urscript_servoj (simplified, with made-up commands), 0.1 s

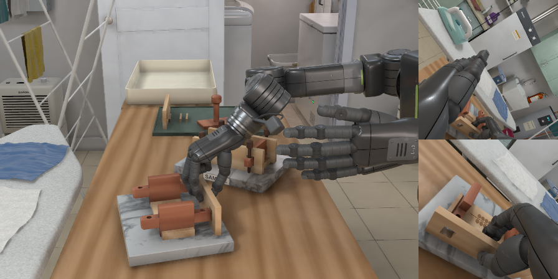R joints 91 20 -78 95 42 -85 72, 595 -17 64, 12 2 -99, 99 0 12, 10, tips 15 33 124, 23 58 125, 6 58 125, -10 43 56, -22 42 51. L joints 34 38 13 135 65 -65 103, 466 204 283, 35 -93 6, -93 -34 14, 28, tips 55 -104 74, 26 -141 101, 5 -153 102, -17 -145 97, -40 -123 85. Torso joints 203. Base. Camera 806 837 506, -23 -91 -35, -97 25 0
right: servoj([1.5815, 0.3489, -1.3537, 1.6518, 0.7390, -1.4898, 1.2497])
right: rq_move(230)
right: set_thumb([0.015, 0.033, 0.124])
right: set_index([0.023, 0.058, 0.125])
right: set_middle([0.006, 0.058, 0.125])
right: set_ring([-0.010, 0.043, 0.056])
right: set_little([-0.022, 0.042, 0.051])
left: servoj([0.5847, 0.6598, 0.2291, 2.3478, 1.1274, -1.1350, 1.7963])
left: rq_move(180)
left: set_thumb([0.055, -0.104, 0.074])
left: set_index([0.026, -0.141, 0.101])
left: set_middle([0.005, -0.153, 0.102])
left: set_ring([-0.017, -0.145, 0.097])
left: set_little([-0.040, -0.123, 0.085])
set_torso([0.203])
set_base([0.000, 0.000, 0.0000])

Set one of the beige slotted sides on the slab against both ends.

right: servoj([1.5805, 0.3489, -1.3545, 1.6523, 0.7384, -1.4897, 1.2503])
right: rq_move(221)
right: set_thumb([0.015, 0.031, 0.124])
right: set_index([0.023, 0.060, 0.125])
right: set_middle([0.006, 0.060, 0.125])
right: set_ring([-0.010, 0.044, 0.056])
right: set_little([-0.021, 0.042, 0.051])
left: set_index([0.026, -0.143, 0.097])
left: set_little([-0.040, -0.122, 0.086])
